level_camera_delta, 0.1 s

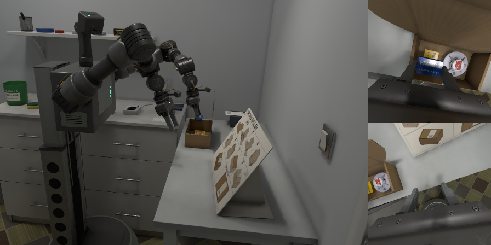R -27 458 1212, 42 90 -10, -23 -1 -97, 56. L 101 514 1531, 27 96 -3, -11 1 -99, 59. Base. Camera 628, 1 34 94, 100 -4 0

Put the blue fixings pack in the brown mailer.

R500500500 L500501493500500500497 B500500500
